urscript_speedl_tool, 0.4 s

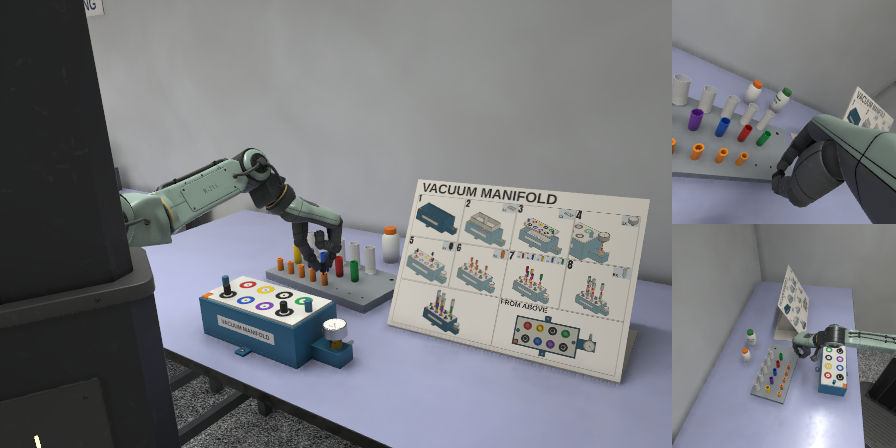R -56 442 1123, 7 100 2, 94 -8 33, 0, tips 20 42 148, 22 69 150, 8 54 76, -13 52 67. Base. Camera 545, -2 31 95, 100 6 0

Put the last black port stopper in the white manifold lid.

speedl(in_tool([-0.068, -0.082, -0.045, 0.01, 0.05, -0.67]), a=5)
rq_move(255)
set_thumb([0.000, 0.000, 0.000])
set_index([0.000, 0.000, 0.000])
set_middle([0.000, 0.000, 0.000])
set_ring([0.000, 0.000, 0.000])
set_base([0.000, 0.000, 0.000])
